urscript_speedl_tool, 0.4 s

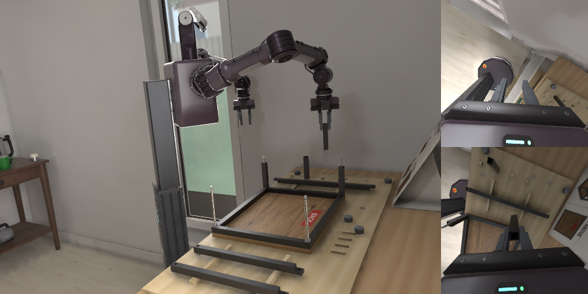R 406 277 1515, 0 100 1, 99 0 -12, 20. L 106 295 1950, 0 100 0, 99 0 -13, 34. Base. Camera 564, -2 21 98, 100 9 0

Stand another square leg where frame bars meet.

speedl(in_tool([0.007, -0.001, -0.001, 0.00, 0.00, 0.00]), a=5) # right
rq_move(255) # right
speedl(in_tool([0.007, -0.001, 0.002, 0.00, 0.00, 0.00]), a=5) # left
rq_move(177) # left
set_base([-0.016, -0.024, -0.103])
